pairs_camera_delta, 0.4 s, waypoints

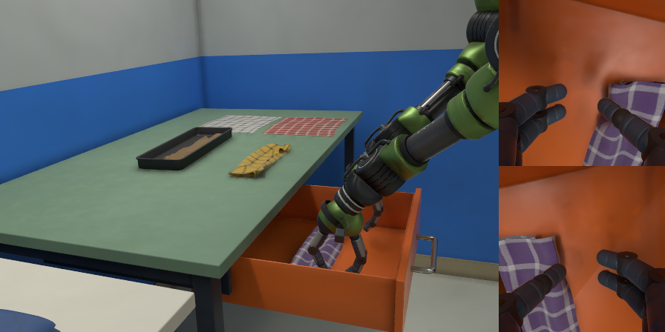R 278 142 1231, 0 95 31, 89 14 -43, 30, tips 0 -24 146, 12 23 146, -12 23 147. L 181 216 999, -1 95 30, -96 -9 27, 30, tips 0 24 145, 12 -23 146, -12 -23 147. Base. Camera 1204, -5 -96 -28

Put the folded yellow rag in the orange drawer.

R: position x=-4 y=-86 z=-26 rotation rx=+1.4 ry=-1.1 rz=+3.5 grip=+1 thumb thumb_x=+0 thumb_y=+0 thumb_z=+0 index index_x=+0 index_y=+1 index_z=+0 middle middle_x=+0 middle_y=+0 middle_z=+0 | L: position x=-4 y=-86 z=-26 rotation rx=+1.5 ry=-1.1 rz=+3.4 grip=+1 thumb thumb_x=+0 thumb_y=+1 thumb_z=+0 index index_x=+0 index_y=-1 index_z=+0 middle middle_x=+0 middle_y=+0 middle_z=+0 | base forward=+0 left=+0 turn_left=+0.0
